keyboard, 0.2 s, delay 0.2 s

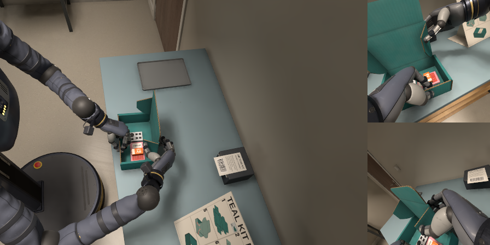R 17 848 399, -39 37 84, 91 0 42, 41, tips 14 9 124, 21 65 126, 4 66 126, -12 66 122, -27 74 110. L -116 957 411, 8 91 -40, -98 0 -18, 0, tips 15 -39 124, 22 -51 126, 7 -51 125, -10 -42 56, -22 -42 51. Camera 1873, 12 86 49, 99 -14 0

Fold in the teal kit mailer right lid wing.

R> w1 x8 index 0 3 0 middle -1 -3 0 ring 0 -4 0 little 0 -4 0
